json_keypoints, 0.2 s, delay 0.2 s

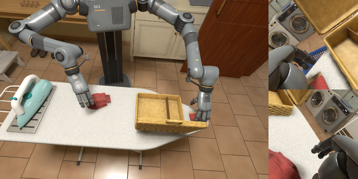R 565 -193 987, 0 0 -100, 97 26 0, 92, tips 17 -8 123, 29 101 125, 6 101 125, -17 101 121. L 750 360 939, 0 -1 -100, -98 21 0, 88, tips 17 6 124, 28 -99 125, 6 -99 124, -17 -98 121. Base. Camera 997 -73 1607, -55 18 -81, 23 97 5
{"right": {"points": [564.5, -193.5, 1106.6, 510.5, -207.6, 986.4, 619.0, -178.6, 986.7], "thumb": [16.7, -7.7, 123.5], "index": [28.6, 101.2, 125.0], "middle": [5.6, 101.0, 125.0], "ring": [-17.4, 100.9, 121.0]}, "left": {"points": [750.1, 361.5, 1058.7, 697.3, 371.8, 938.6, 802.7, 349.1, 938.7], "thumb": [16.7, 5.6, 123.8], "index": [28.3, -98.6, 125.0], "middle": [5.6, -98.8, 124.5], "ring": [-17.2, -98.4, 121.4]}, "base": [0.0, 0.0, 0.000]}

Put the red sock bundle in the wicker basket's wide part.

{"right": {"points": [557.8, -151.9, 1077.1, 501.6, -151.1, 957.1, 613.8, -151.8, 957.1], "thumb": [16.8, -7.5, 123.9], "index": [28.2, 101.2, 125.0], "middle": [5.6, 101.2, 125.0], "ring": [-17.3, 100.4, 120.9]}, "left": {"points": [754.4, 363.2, 1036.5, 701.9, 374.4, 916.5, 806.4, 349.8, 916.5], "thumb": [16.8, 4.7, 123.8], "index": [28.6, -98.7, 124.9], "middle": [5.6, -99.0, 124.5], "ring": [-17.7, -98.3, 121.3]}, "base": [0.1, 0.0, 0.000]}
